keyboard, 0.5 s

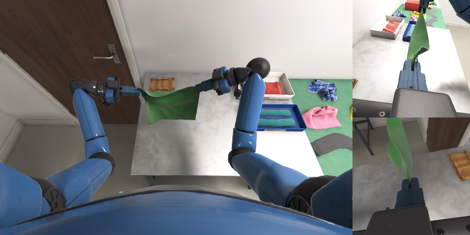R 96 512 436, -81 57 12, 9 -9 99, 2. L -168 536 436, 97 24 10, 8 9 -99, 2. Base. Head 0 60. Camera 841, 0 87 50, 100 0 0

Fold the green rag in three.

R> a15 r6 s57 k1 e4 x2 L> a16 r4 s58 k1 q3 l7 x2
